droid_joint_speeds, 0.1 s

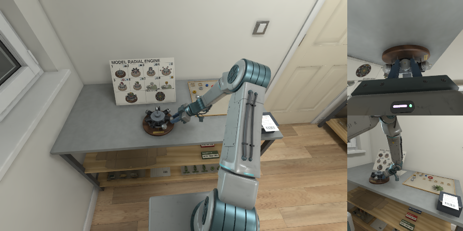R joints 21 55 19 101 57 38 44, 610 92 57, 17 70 -69, -97 24 -1, 29. Torso joints 517. Base. Head -5 48. Camera 2 143 767, 67 -6 -74, -9 -100 0

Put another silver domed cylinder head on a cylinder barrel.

[-0.01, 0.00, 0.00, 0.00, 0.01, -0.01, 0.01, 0.60, 0.001, 0.000, 0.000, 0.00, 0.00, 0.00]
